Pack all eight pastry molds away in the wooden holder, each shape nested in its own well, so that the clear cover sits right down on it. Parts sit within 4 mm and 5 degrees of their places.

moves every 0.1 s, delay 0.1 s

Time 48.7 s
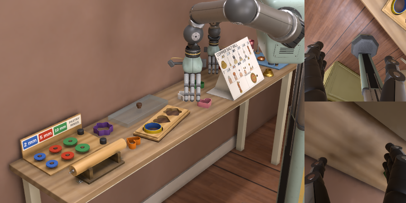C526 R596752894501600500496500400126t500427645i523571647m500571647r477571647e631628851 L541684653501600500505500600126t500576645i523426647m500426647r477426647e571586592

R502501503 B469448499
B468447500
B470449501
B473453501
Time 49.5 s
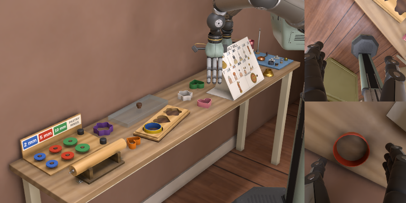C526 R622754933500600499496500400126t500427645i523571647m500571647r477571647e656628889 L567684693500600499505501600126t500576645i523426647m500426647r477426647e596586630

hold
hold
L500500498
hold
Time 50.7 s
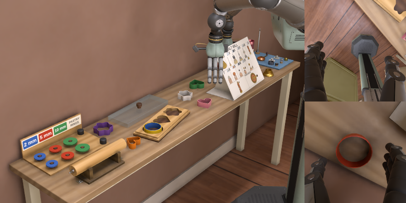C526 R622755934501600500497500400122t500429645i523570647m500569647r477570647e656629891 L567684693501600499505501600126t500576645i523426647m500426647r477426647e598586632

R499516499501496501500t500510500i500490500m500490500r500490500
R500512499t500510500i500490500m500490500r500490500
R501507499i500490500m500489500r500490500
R501502499500500500500t500506500i500490500m500489500r500490500
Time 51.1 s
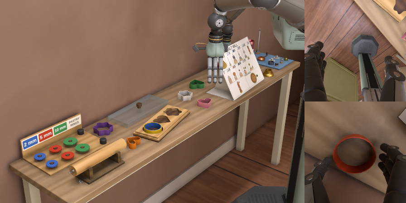C526 R621760934500600500501500400101t500439645i523559647m500559647r477559647e653632891 L567684694501600499505501600126t500576645i523426647m500426647r477426647e598586632

Rt500505500i500492500m500496500r500491500
Rt500501500i500497499m500501500r500497499
R501499499t500496500i500501500m500500499r500502500
Rt500501500i500501500m500496500r500501500
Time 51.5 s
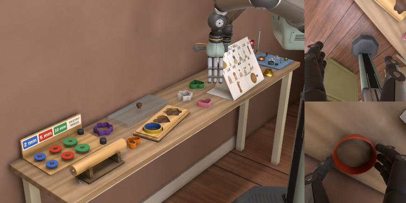C526 R621761934500600500501500400095t500442645i523550647m500555647r477550647e653633890 L567684694501600499505501600126t500576645i523426647m500426647r477426647e598586632

Rt500509501i500495500m500492500r500495500
Rt500514501i500492500m500491501r500492500
hold
Rt500513500i500493500m500488500r500494500
hold
Ri500494500
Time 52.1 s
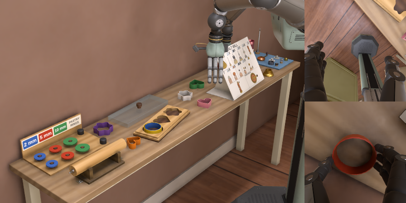C526 R621761934500600500501500400091t500443645i523548647m500552646r477547647e653633890 L567684694501600499505501600126t500576645i523426647m500426647r477426647e598586632

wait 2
R502498500t500511501i500496500m500490501r500497500
Rt500510501m500492501
Rt500509501m500492500r500498500
Ri500497500m500491500
hold
R501496499
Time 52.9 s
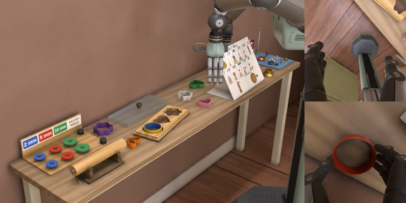C526 R622761934500600500501500400092t500443645i523548647m500552646r477547647e653633890 L567684694501600499505501600126t500576645i523426647m500426647r477426647e598586632

R501492499
R500484497
R499474494500499500500
R497473486500498500500t500509501m500492500
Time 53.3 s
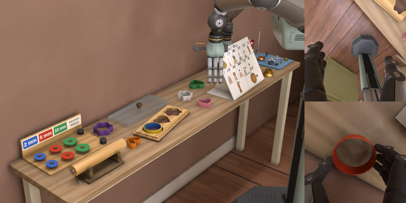C526 R622756934500600500501500400092t500443645i523548647m500552646r477547647e655630891 L567684694501600499505501600126t500576645i523426647m500426647r477426647e598586632

R493480473500496500500
R491488466500494500500
R492493469500495500500
R494497477
